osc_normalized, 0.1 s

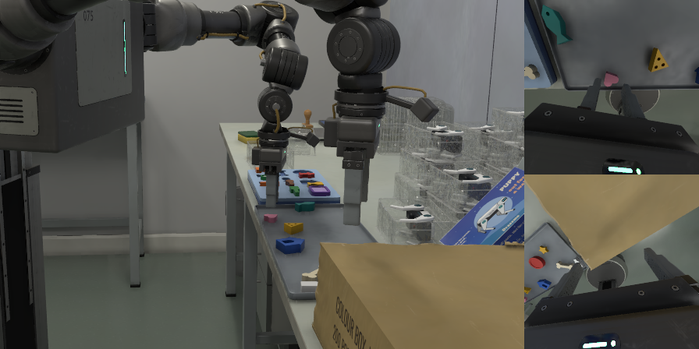R 582 -206 204, 0 0 -100, 0 -100 0, 110. L 356 343 54, -1 0 -100, 9 -100 0, 37. Camera 656 -1138 452, -21 95 -22, 98 22 2

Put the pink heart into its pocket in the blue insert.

[0.000, 0.001, 0.000, 0.000, 0.000, 0.000, -1.00, 0.001, 0.000, -0.013, 0.000, 0.000, 0.000, 0.33]
